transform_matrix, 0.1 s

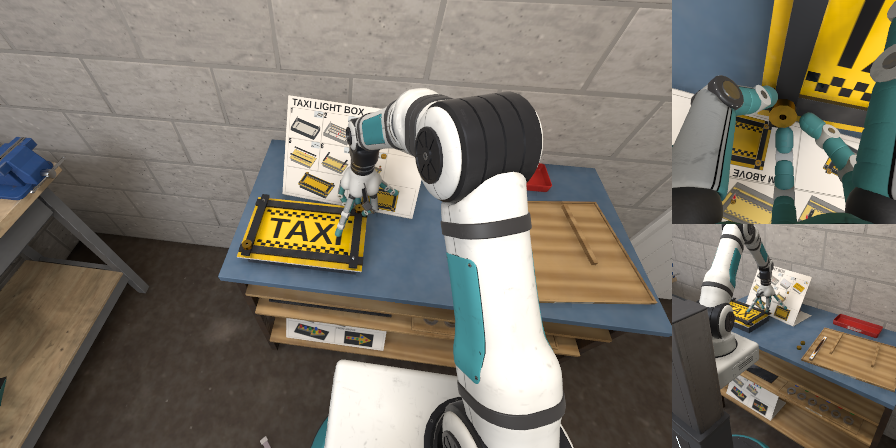R 609 215 88, 0 0 -100, 66 75 0, 30, tips 0 -23 146, 108 -35 134, 13 19 146, -13 19 146, -109 -36 133. Base. Head 8 53. Camera 16 198 796, 59 8 -80, 14 -99 0
matrix: -0.753 0.658 0.001 0.609 0.658 0.753 -0.003 0.215 -0.002 -0.002 -1.000 0.088; gripper: 0.030; thumb: 0.000 -0.023 0.146; index: 0.108 -0.035 0.134; middle: 0.013 0.019 0.146; ring: -0.013 0.019 0.146; little: -0.109 -0.036 0.133
base: 0.000 0.000 0.000
head: 0.140 0.926

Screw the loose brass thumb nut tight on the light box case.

matrix: -0.933 0.360 0.001 0.610 0.360 0.933 -0.003 0.215 -0.002 -0.003 -1.000 0.088; index: 0.111 -0.037 0.130; little: -0.113 -0.036 0.129
head: 0.138 0.926
